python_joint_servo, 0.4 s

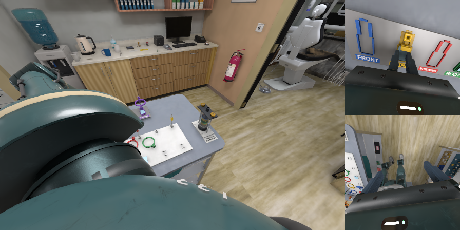R joints 134 56 -105 118 -59 98 -119, 351 -224 409, 0 0 -100, 0 -100 0, 110. L joints 69 97 -136 50 -33 47 -2, 80 764 35, 0 1 -100, 94 -34 0, 19. Torso joints 483. Base. Head 46 44. Camera 86 59 595, 50 52 -69, 72 -69 0
right.servo_j([2.332, 0.970, -1.839, 2.052, -1.029, 1.708, -2.081])
right.gripper.move(0.110)
left.servo_j([1.209, 1.699, -2.378, 0.877, -0.569, 0.822, -0.037])
left.gripper.move(0.019)
torso.move(0.483)
base.move(0.000, 0.000, 0.000)
head.move(0.811, 0.767)

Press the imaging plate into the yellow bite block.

right.servo_j([2.332, 0.972, -1.839, 2.053, -1.030, 1.707, -2.081])
left.servo_j([1.097, 1.820, -2.087, 1.015, -0.804, 0.873, 0.097])
left.gripper.move(0.034)
